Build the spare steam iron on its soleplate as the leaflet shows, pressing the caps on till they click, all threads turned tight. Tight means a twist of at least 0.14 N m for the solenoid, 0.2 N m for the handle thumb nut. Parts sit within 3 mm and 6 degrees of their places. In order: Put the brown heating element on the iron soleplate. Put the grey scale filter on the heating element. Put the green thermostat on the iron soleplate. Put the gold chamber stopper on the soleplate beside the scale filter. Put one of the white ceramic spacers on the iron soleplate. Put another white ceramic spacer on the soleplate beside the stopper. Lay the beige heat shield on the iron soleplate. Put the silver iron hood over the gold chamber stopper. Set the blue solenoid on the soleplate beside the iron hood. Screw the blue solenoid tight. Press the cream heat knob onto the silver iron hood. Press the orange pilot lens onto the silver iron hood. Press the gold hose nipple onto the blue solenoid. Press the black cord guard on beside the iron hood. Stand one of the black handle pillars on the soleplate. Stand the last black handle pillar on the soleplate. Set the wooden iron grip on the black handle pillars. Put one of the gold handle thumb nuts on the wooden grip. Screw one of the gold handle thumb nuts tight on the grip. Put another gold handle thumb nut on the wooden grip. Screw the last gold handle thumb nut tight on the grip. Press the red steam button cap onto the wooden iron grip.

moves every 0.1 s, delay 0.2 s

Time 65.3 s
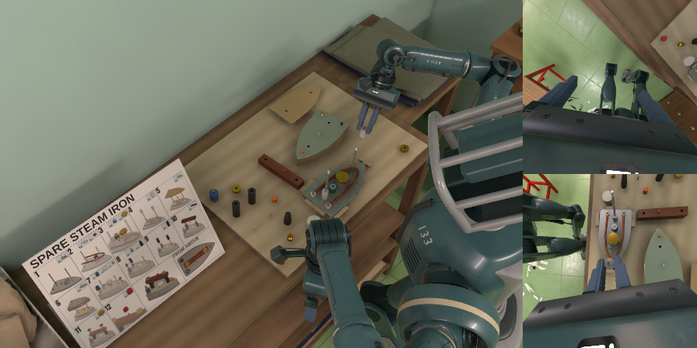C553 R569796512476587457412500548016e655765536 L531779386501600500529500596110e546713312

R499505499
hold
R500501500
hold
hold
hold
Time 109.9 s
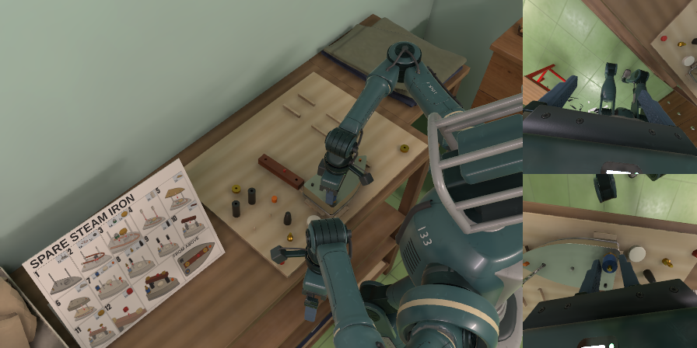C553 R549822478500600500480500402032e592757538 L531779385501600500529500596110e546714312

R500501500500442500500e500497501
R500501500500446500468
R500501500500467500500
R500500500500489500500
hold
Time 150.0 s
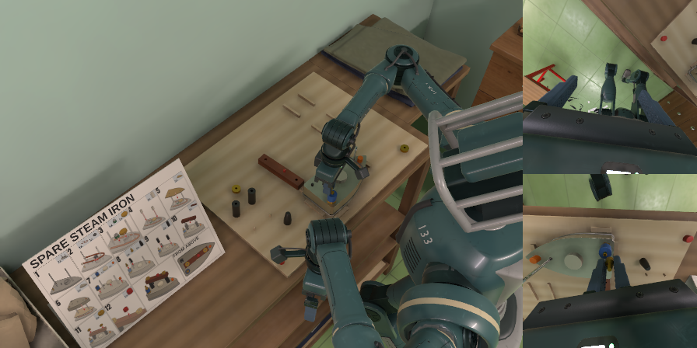C553 R547814478499600500451500413015e592760538 L531779386501600500529500596110e545713312

R502507501
R500507501
R500504500
hold
hold
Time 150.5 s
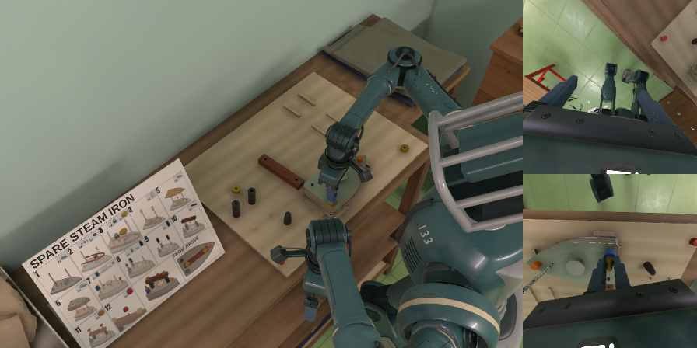C553 R549817478499600501450500413015e593761538 L531779386501600500529500596110e545713312

hold
R500506500
R500511500
R500512501
R500516501
R500516501
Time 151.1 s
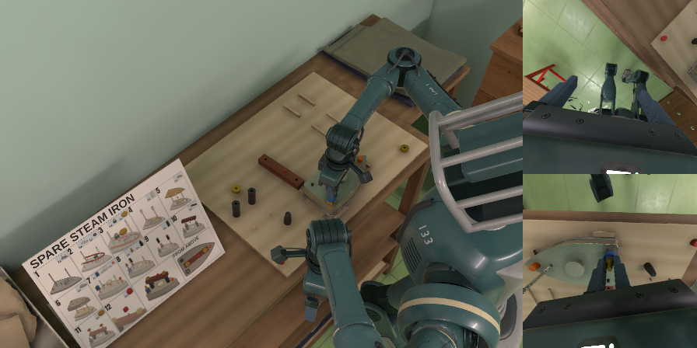C553 R549818478499600501450500413015e593762538 L532779385501600500529500596110e545712312

hold
hold
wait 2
R500505501
R500498501
R500497500
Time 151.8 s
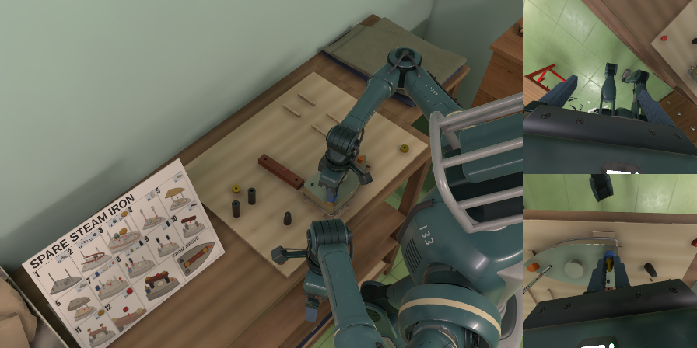C553 R549819478499600501450500413015e593762538 L532779385501600500529500596110e545713312

R500497500
hold
hold
hold
R500500500501500500510
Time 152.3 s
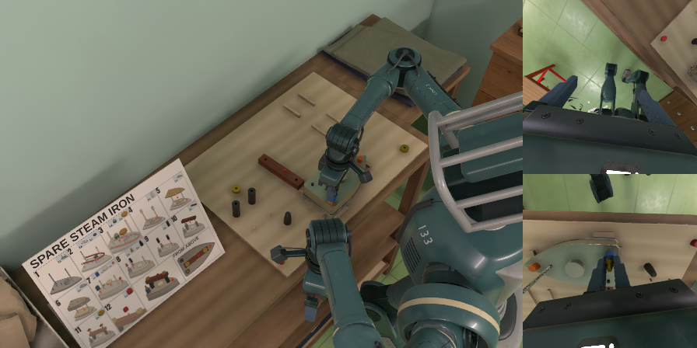C553 R549818478499600500450500413015e593762539 L531779386501600500529500596110e546713312

R500501500501500500508
hold
hold
R500501500
hold
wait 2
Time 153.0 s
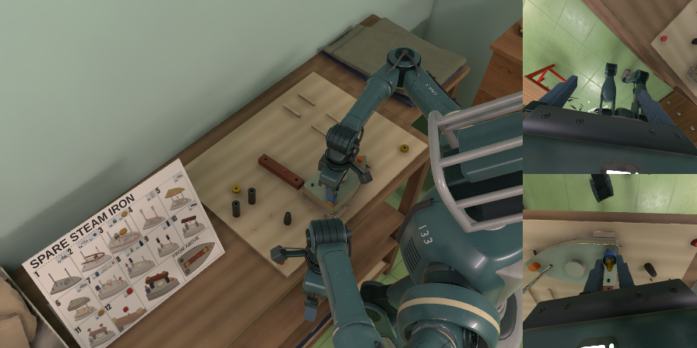C553 R549818478499600501450500413023e593762538 L531779386501600500529500596110e545713312

R500491500
R499481500
R494473498
R487470496
R483477494
R482489494500500500517e484492492
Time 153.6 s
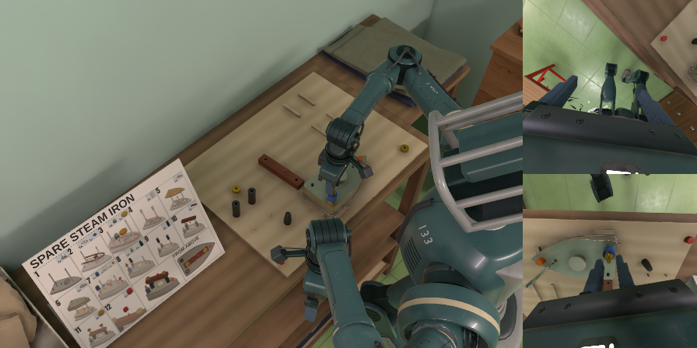C553 R547809477499600501450500413023e590758537 L531779386501600500529500596110e546713312

R479496493e483494491
R476502492
R470514489
R465525488
R465533488
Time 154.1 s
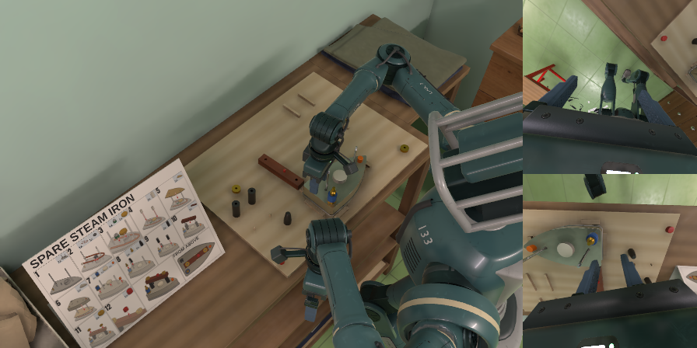C553 R535805473499600501450500413040e579756531 L531779386501600500529500596110e546713312

R469535490
R480530494
R491522497
R497511499
hold
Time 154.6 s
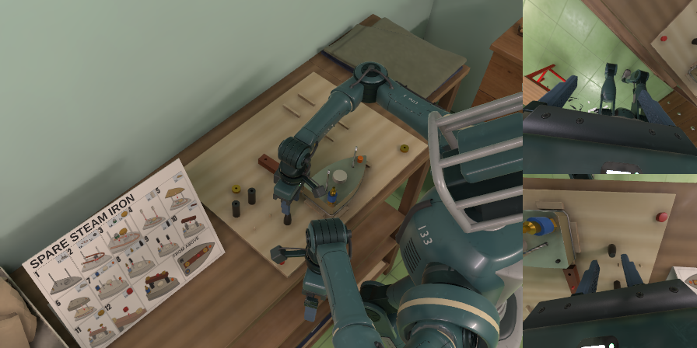C553 R520822468500600501450500413040e569764524 L531779386501600500529500596110e546713312

hold
hold
hold
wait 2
R500508500500499500500
R500516500500499499500
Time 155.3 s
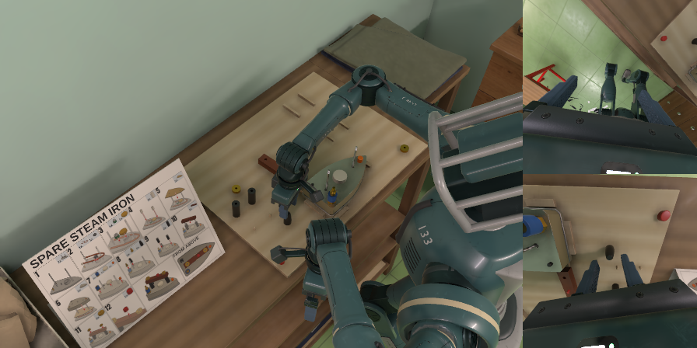C553 R519823468499600500450500413040e569765524 L531779386501600500529500596110e546713312

R500522500
R500525500
R501522500
R501516500500500500460
R500509500
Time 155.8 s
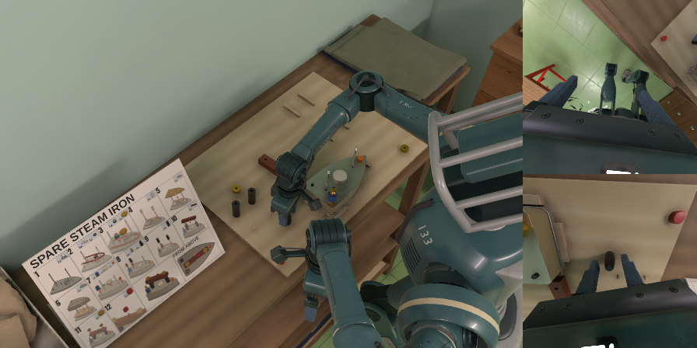C553 R519835468500600501451501413040e569770523 L531779386501600500529500596110e546713312

R500504500
hold
hold
hold
R500494501
R502486503
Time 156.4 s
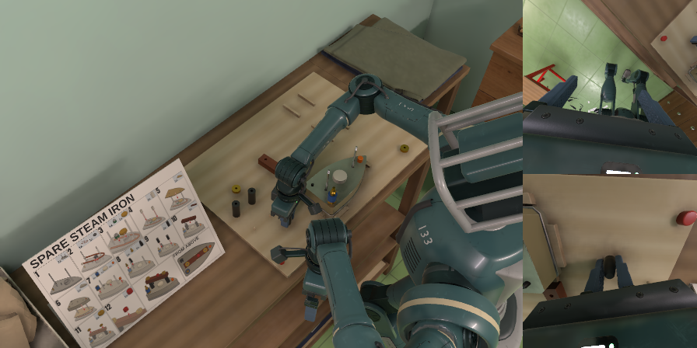C553 R519837468500600501451501413021e569771522 L531779386501600500529500596110e546713312

R507478512
R513475521
R518474528499500500500
R519475532
R517480528e528487518
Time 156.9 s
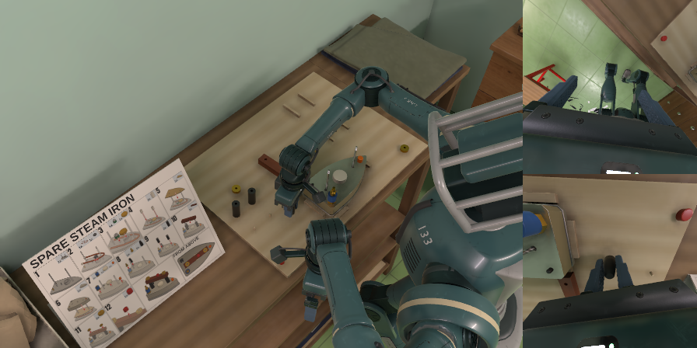C553 R524827474500600500451500413021e577766530 L531779386501600500529500596110e546713312

R513486521
R508497512
R504505506
R501505503
hold
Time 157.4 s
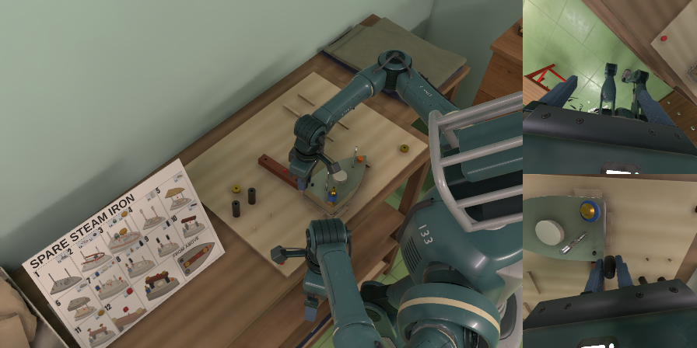C553 R531820486500600500451500413021e587762536 L531779386501600500529500596110e545712312

hold
hold
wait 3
R504501502
R508501505
R511502507500501499500
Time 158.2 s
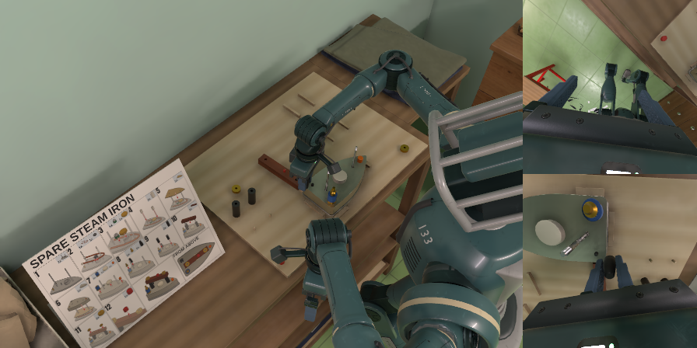C553 R532821487500600500451500413021e588762536 L531779386501600500529500596110e545712312

R512503508
R509504506
R505505503
R502506501501500500500
R500506500
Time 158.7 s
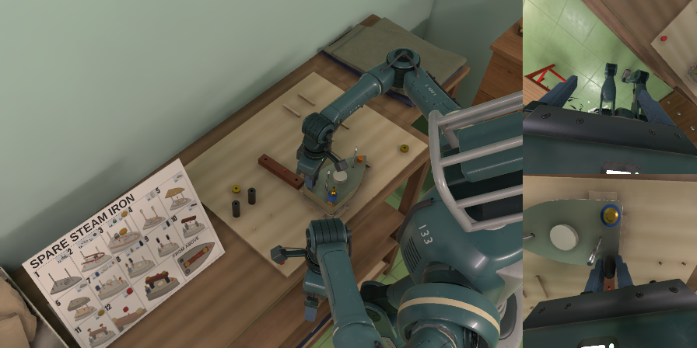C553 R536823490501600500451500413021e593763539 L531779386501600500529500596110e545712312

hold
R500501500
hold
hold
R500506500
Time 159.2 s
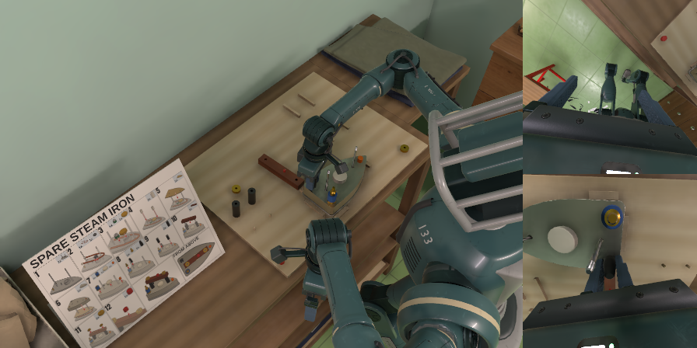C553 R536825490500600501451501413021e593764538 L531779386501600500529500596110e545712312

R500511500
R500513500
R500516500
R500516500
hold
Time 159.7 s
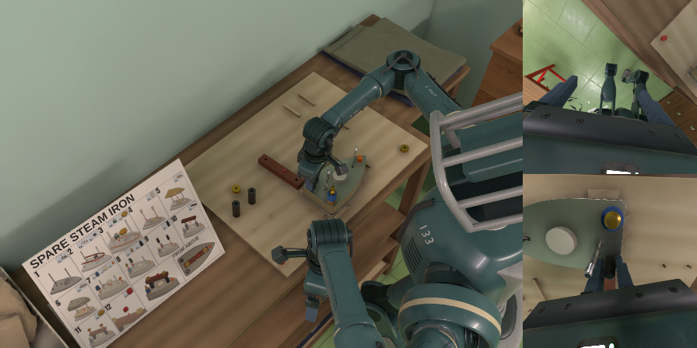C553 R536826490500600501450501413021e593764538 L532779385500600500529500596110e545712312

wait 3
R501507500
R500499500
R500497500
hold
R500498500
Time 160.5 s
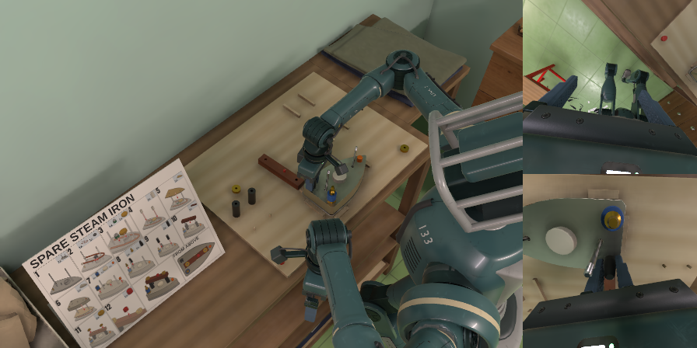C553 R536825490500600501451501413021e593764538 L531779386501600500529500596110e545713312

hold
hold
R500500500500500500510
R500501500500500500508
hold
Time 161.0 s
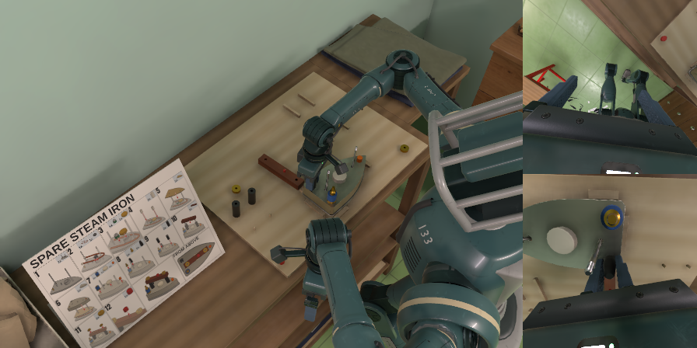C553 R536825490500600501450501413026e593764538 L531779386501600500529500596110e545712312

hold
hold
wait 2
R500492500
R500482500
R499470500
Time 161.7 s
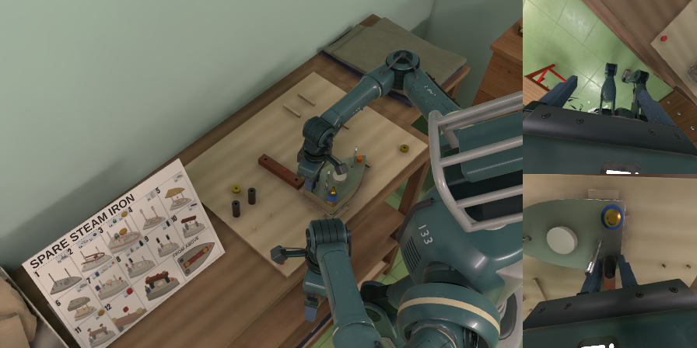C553 R536824490500600501450501413029e593764538 L531779386501600500529500596110e545712312

R496464499500501500500
R487473496500504500500
R475486492500507500500e478490490
R463499488500510500500
R453507485500513500511
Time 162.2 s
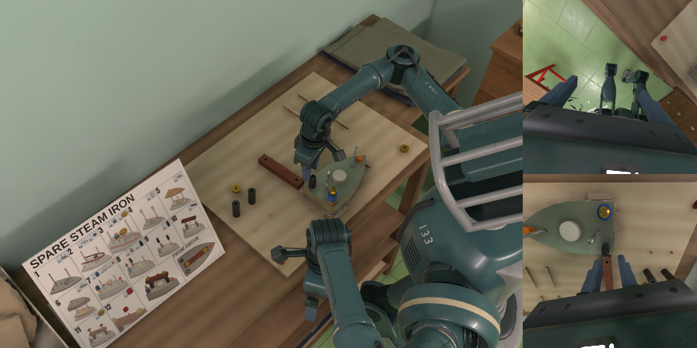C553 R531810488500600501446501416029e588758536 L531779386501600500529500596110e546713312

R449511484500515500500
R448511484500515501500
R448511484500515501500
R449511484500515501500
R452511485500514501500
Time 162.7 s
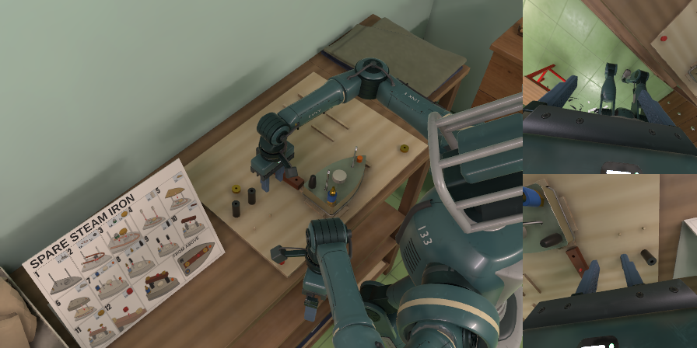C553 R503814479501600500425501434040e566760520 L531779386501600500529500596110e546713312

R459510487501512501500
R473512492501507501500
R486513497500504501500
R494509500
R499504500
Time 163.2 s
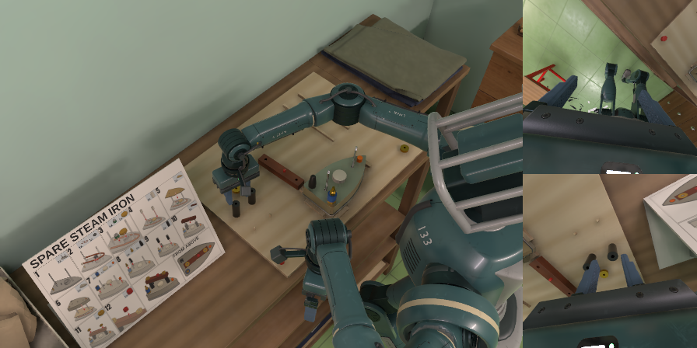C553 R485820473501600500414501449040e553763503 L531779386501600500529500596110e546713312

hold
hold
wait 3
R499504500
R499509501
R500514501
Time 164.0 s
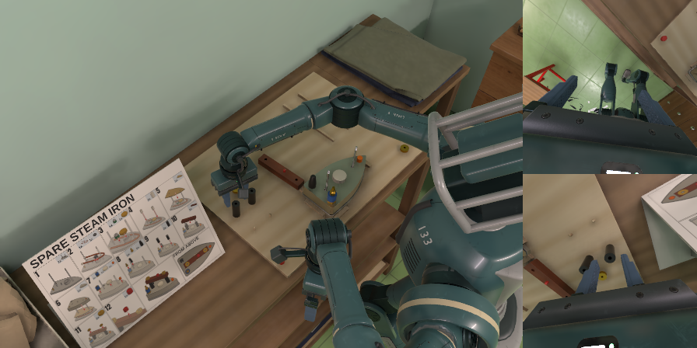C553 R485822473500600500414500449040e553764503 L531779386501600500529500596110e546713312

R500516500500500501500
R500514500
R500510500500500500477
R500505500
R500503500
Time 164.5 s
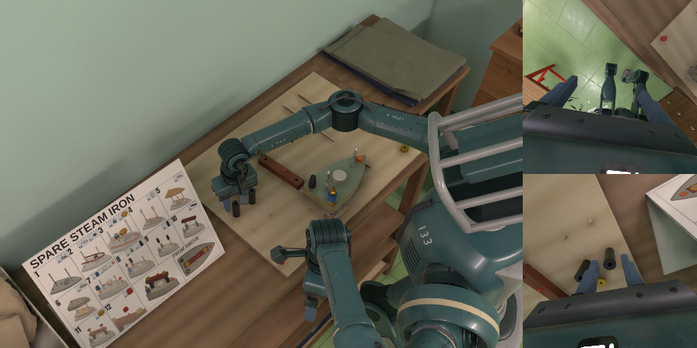C553 R485829474499600500414500449040e554767503 L531779386501600500529500596110e546713312

hold
hold
hold
R500493500500500500496
R501485500
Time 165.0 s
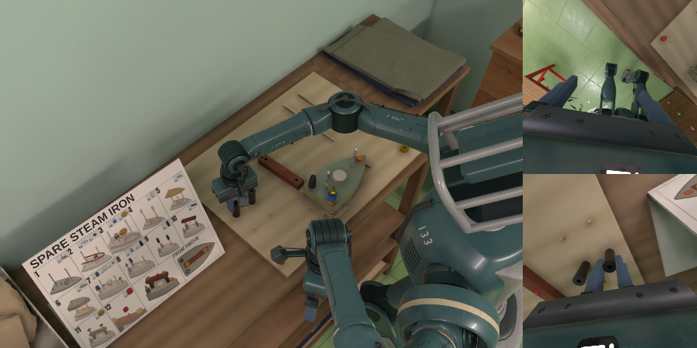C553 R485830474500600500414500449020e553768503 L531779386501600500529500596110e546713312

R505476501
R512473501
R525476503
R537479504
R543480505
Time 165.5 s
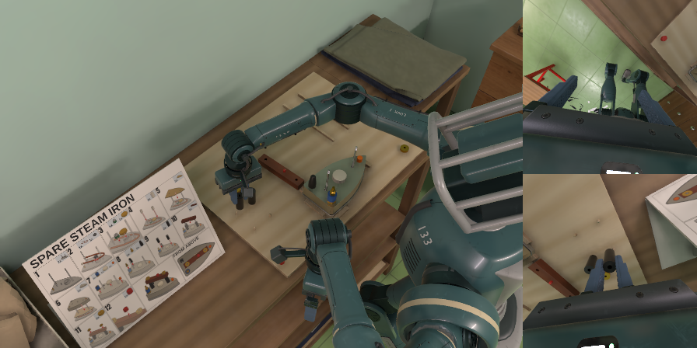C553 R491818474499600500414499449020e557762510 L531779385501600500529500596110e546713312

R546480505
R547481505
R546480506e529488525
R545479508
R545477509
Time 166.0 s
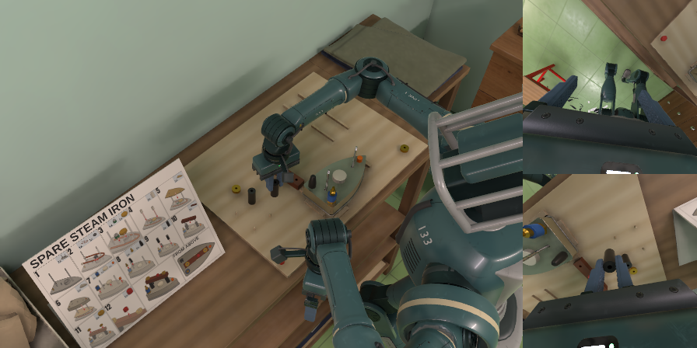C553 R515807478498600501414499449020e573756526 L531779386501600500529500596110e546713312

R542475512
R538474515
R530478514
R522484511
R514495507
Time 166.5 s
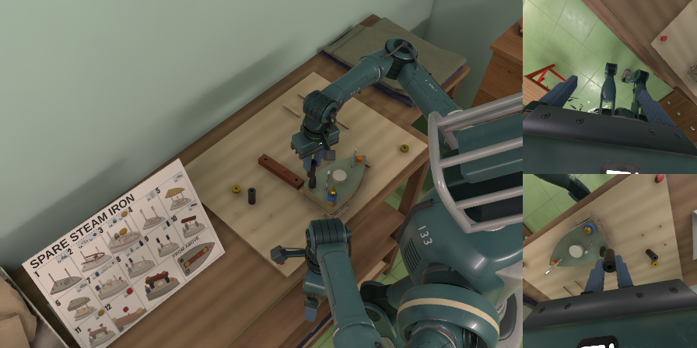C553 R537794484498600501414499449020e590752537 L531779386501600500529500596110e546713312

R507504503
R502505501
hold
hold
hold
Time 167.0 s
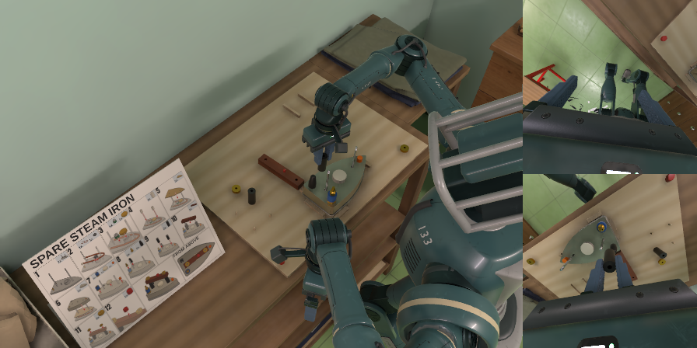C553 R541794486499600501414500449020e594752538 L531779386501600500529500596110e546713312

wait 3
R506501500
R511503501500500499500
R511505502
R509507501
R505509501
R502511500
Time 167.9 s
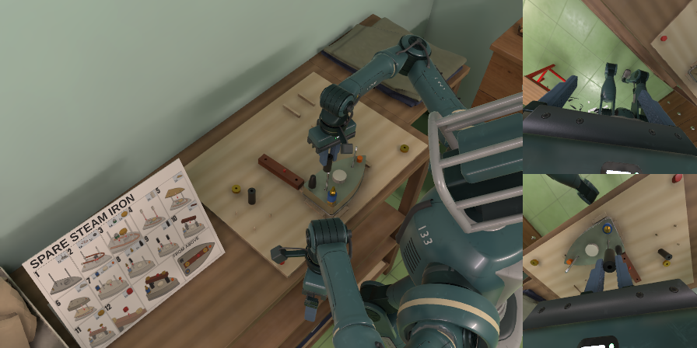C553 R545796487500600501414500449020e597753540 L531779386501600500529500596110e546713312

R500511500
R500509500
R500505500
hold
R500500500
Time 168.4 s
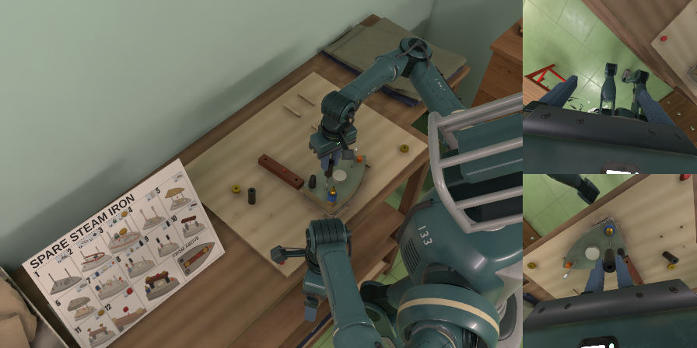C553 R546801487500600501414500449020e598755540 L531779386501600500529500596110e546713312

hold
R500501500
R500505500
R500511500
R500519500
R500525500e503506502
R501527500
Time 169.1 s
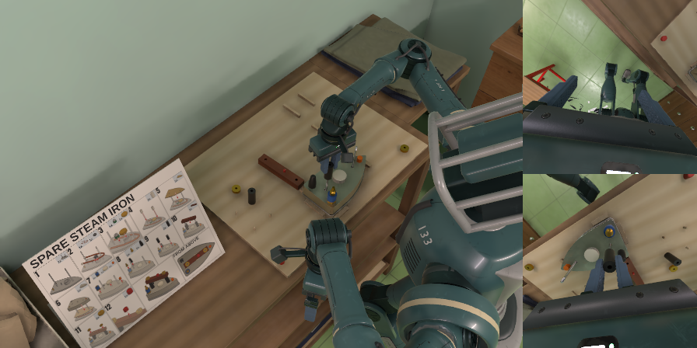C553 R546806487500600501414500449020e598757540 L531779386501600500529500596110e546713312

R500525500
R500519500
R500513500
R500507500
hold
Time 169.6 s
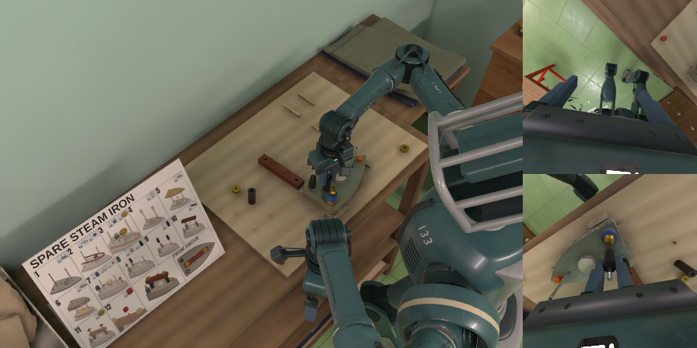C553 R546818487500600501414500449020e598761540 L531779386501600500529500596110e546713312

hold
R500501500500500500510
R500501500500500500509
hold
hold
hold
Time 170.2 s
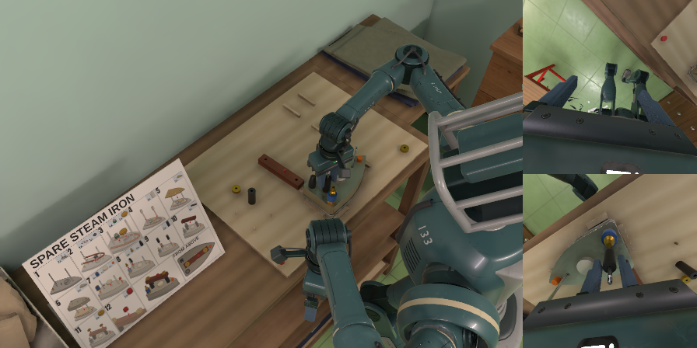C553 R546818487500600501414500449029e598761540 L531779386501600500529500596110e546713312

hold
R500492500
R500483500
R500471500
R499462500
R496464500500502500500
R492473500500505500500
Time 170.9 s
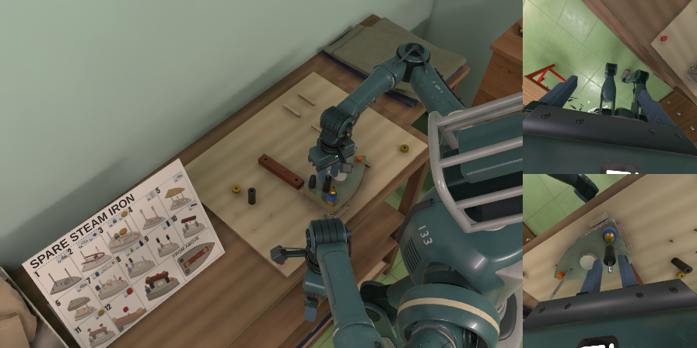C553 R546809487500600501414500449029e598757540 L531779386501600500529500596110e546713312

R481488499500511500500e485491494
R470503499500517500511
R461514499500523500500
R455520498500527500500
R453521498500528500500
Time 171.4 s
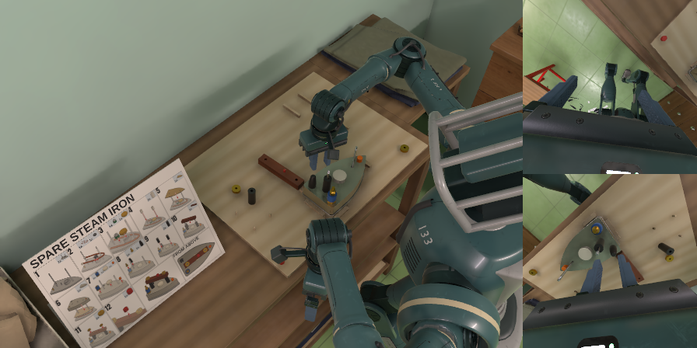C553 R535801487500600500405500468037e588755536 L531779386501600500529500596110e546713312

R453521498500528500500
R453521498501528501500
R453521498501528501500
R456520498500526501500
R462518498500523501500
